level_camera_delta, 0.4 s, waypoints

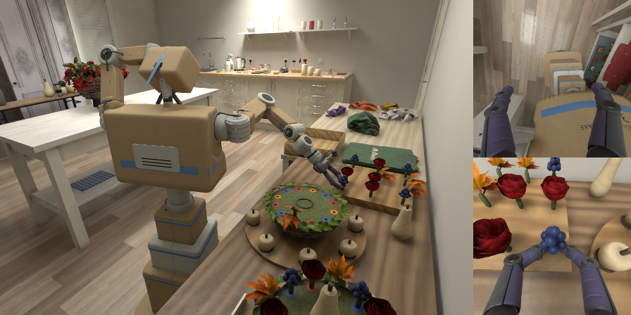R 422 589 971, 65 64 -40, -53 0 -85, 9, tips 0 -12 147, 0 13 147. L -343 333 1296, 0 100 0, 96 0 -27, 126, tips 0 75 146, 0 -74 147. Base. Camera 648, -2 42 91, 100 4 0

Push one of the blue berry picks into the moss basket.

R500480500500500500491t500512494i500480490 L500500500 B500500500
